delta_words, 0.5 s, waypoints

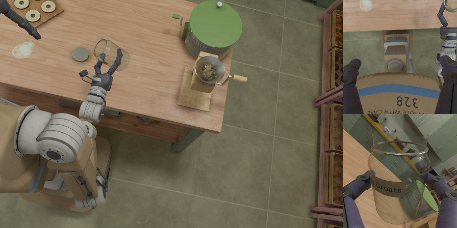R -107 928 494, 22 3 97, 69 -71 -14, 74, tips 0 -48 146, 0 43 146. L -351 678 420, 0 100 0, 98 0 -19, 126, tips 0 75 146, 0 -74 147. Camera 1175, 12 95 28, 99 -13 0

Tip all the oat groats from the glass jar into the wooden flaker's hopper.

R left 110 down 60 near 10 tipaway 1 ccw 16 tipleft 30 close 15t500536493i500448481 L right 0 tipaway 0
